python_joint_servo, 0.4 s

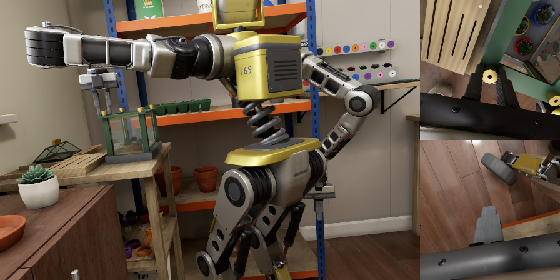R joints -58 11 4 100 -158 48 -150, -24 -270 528, -9 11 -99, 64 77 3, 0. L joints 132 81 -118 120 -78 99 -166, 336 353 1008, 0 0 -100, -41 -91 0, 21. Torso joints 379. Base. Camera -625 618 1033, 81 -57 -17, -59 -80 -10
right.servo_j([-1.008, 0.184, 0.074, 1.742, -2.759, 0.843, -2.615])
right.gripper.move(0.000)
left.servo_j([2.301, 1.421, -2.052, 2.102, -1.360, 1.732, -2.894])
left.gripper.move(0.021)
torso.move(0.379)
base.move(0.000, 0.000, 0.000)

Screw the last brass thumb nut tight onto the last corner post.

left.servo_j([2.289, 1.423, -2.041, 2.102, -1.362, 1.731, -2.692])
left.gripper.move(0.036)
